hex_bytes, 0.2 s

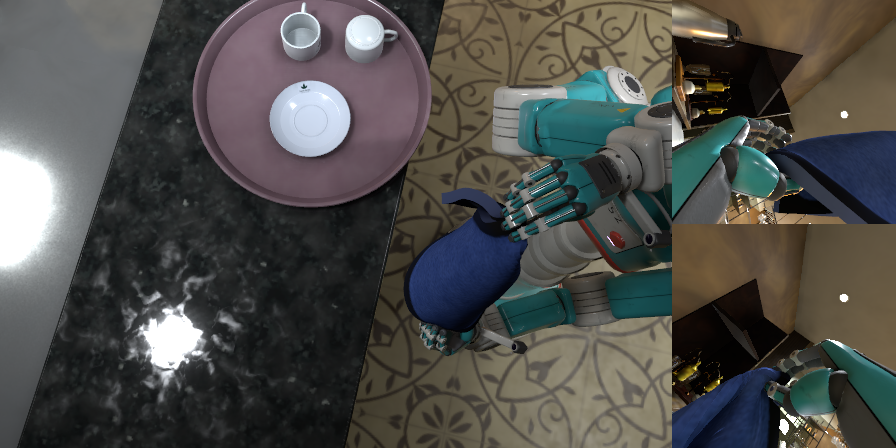R 154 513 103, -80 46 -39, -41 -89 -20, 5, tips 10 24 81, 13 39 83, 2 40 84, -8 31 81, -18 33 72. L 147 802 42, -16 -89 42, 74 17 65, 31, tips 10 -13 82, 14 -52 83, 3 -55 83, -8 -53 80, -18 -54 72. Camera 1995, 0 98 21, 100 0 0

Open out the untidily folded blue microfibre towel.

800800800800800800FFF8008008008008008008008008008008008008008008008077F97F18008008004F27F48B980C80078E8008007C78008007AF8008017B7802
